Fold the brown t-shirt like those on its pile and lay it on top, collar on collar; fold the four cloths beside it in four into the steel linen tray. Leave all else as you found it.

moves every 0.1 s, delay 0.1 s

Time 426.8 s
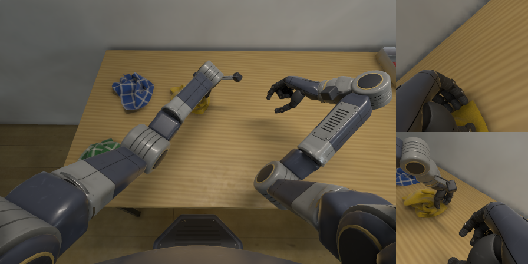C560 R556623347455589497461483591021t515521624i515572625m506543575r490540566l479539560e544621280 L504660391496600502506502400029t515475624i521431625m504431625r487430622l472428609e464604298 E500560

L499510500500496499500
L500510499500497499500
L500508498500497499500t500501500
L499505499
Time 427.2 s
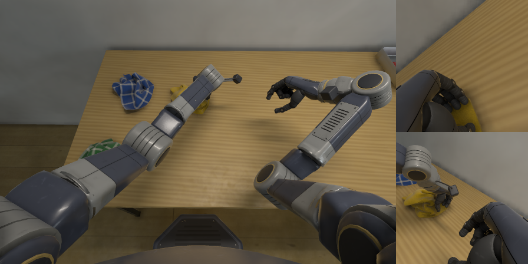C560 R556623347455589497461483591021t515521624i515572625m506543575r490540566l479539560e544621280 L505664392498600501511502401029t515474624i521431625m504431625r488430622l472428609e466602299 E500560

L499504499t501502500
hold
hold
hold
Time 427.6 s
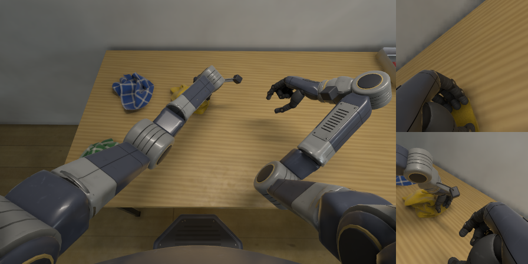C560 R556623347455589497461483591021t515521624i515572625m506543575r490540566l479539560e544621281 L505665393498600502512502401029t514475624i521431625m504431625r487430622l472428609e466601300 E500560

Lt501496500i500505500m500505500r500505500l500505500
hold
L498503497i500505500m500505500r500506500l500505500
Lt501496500i500505500m500505500r500506500l500505500
Li500505500m500505500r500506500l500505500
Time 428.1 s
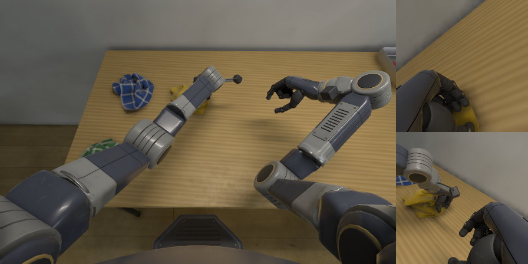C560 R556623347455589497461483591021t515521624i515572625m506543575r490540566l479539560e544621281 L505665392498600502512502401022t514473624i521436625m504436625r487436622l472433609e466601299 E500560

Lt500496500i500505500m500505500r500506500l500505500
Lt500495500i500506500m500505500r500506500l500505500
Li500506500m500505500r500506500l500505500
Lt501495500i500506500m500505500r500506500l500505500
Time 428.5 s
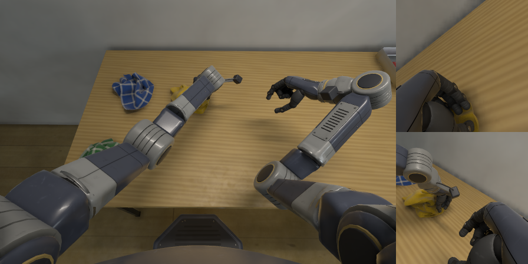C560 R556623347455589497461483591021t515521624i515572625m506543575r490540566l479539560e544621281 L505665392498600502512502401013t514470624i521442626m504442625r487443622l472440609e466601299 E500560

Lt501494500i500506500m500505500r500506499l500505500
Lt501494500i500506499m500505500r500506499l501505500
Lt501494500i500507498m500505500r500506499l501505500
Lt500493499m500505500r500504500l500505500
